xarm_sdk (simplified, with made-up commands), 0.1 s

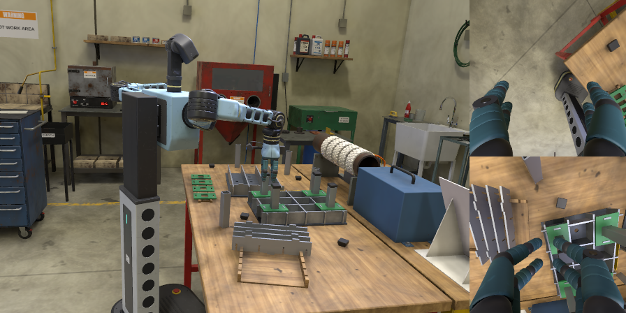R 233 -450 200, 2 1 -100, 57 82 2, 15, tips 18 -15 131, 19 16 131, -19 16 131, -19 -15 131. L 271 508 232, 0 0 -100, 41 -91 0, 112, tips 19 66 131, 19 -66 131, -19 -66 131, -19 66 131. Base. Camera -640 -1457 619, 56 79 -25, 82 -56 6
right.set_servo_cartesian([232.8, -450.0, 200.2, 178.9, 0.3, 145.1])
right.set_gripper_position(116)
right.move_thumb(18.5, -15.5, 130.6)
right.move_index(18.6, 15.9, 130.8)
right.move_middle(-18.6, 15.5, 131.0)
right.move_ring(-18.6, -15.5, 130.8)
left.set_servo_cartesian([271.1, 508.0, 232.4, 180.0, 0.1, 24.0])
left.set_gripper_position(850)
left.move_thumb(18.6, 66.1, 131.1)
left.move_index(18.6, -66.1, 131.0)
left.move_middle(-18.6, -66.1, 131.0)
left.move_ring(-18.6, 66.1, 131.0)
base.move(0.0, 0.0, 0.0)

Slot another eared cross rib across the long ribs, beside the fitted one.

right.set_servo_cartesian([200.2, -503.8, 168.2, 179.9, -0.1, 143.6])
right.set_gripper_position(115)
right.move_index(18.6, 15.7, 130.8)
right.move_middle(-18.6, 15.3, 130.9)
right.move_ring(-18.6, -15.9, 130.8)
left.set_servo_cartesian([271.3, 507.9, 232.5, 180.0, 0.1, 24.0])
base.move(0.0, 0.1, 0.0)
